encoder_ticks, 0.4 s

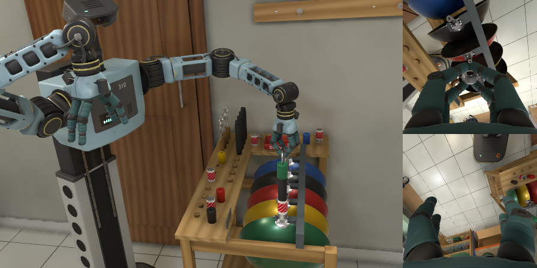R joints 154 59 -118 106 128 -109 -44, 369 -272 494, 0 0 -100, 0 100 0, 112, tips 19 -66 131, 19 66 131, -19 66 131, -19 -66 131. L joints 94 54 -107 73 -84 77 15, 547 376 176, 0 0 -100, 100 -6 0, 0, tips 20 6 130, 19 -9 130, -19 -9 130, -19 10 130. Torso joints 731. Base. Camera 1104 -832 847, -56 72 -40, 81 58 -8
3799,2720,708,3258,3500,807,1545,112,19,-66,131,19,66,131,-19,66,131,-19,-66,131,3113,2662,829,2879,1096,2924,2214,0,20,6,130,19,-9,130,-19,-9,130,-19,10,130,731,0,0,2048

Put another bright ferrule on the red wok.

3799,2721,708,3258,3500,807,1545,112,19,-66,131,19,66,131,-19,66,131,-19,-66,131,3035,2633,822,2826,1090,2847,2194,0,19,0,127,19,4,123,-19,4,124,-19,-4,124,731,0,0,2048
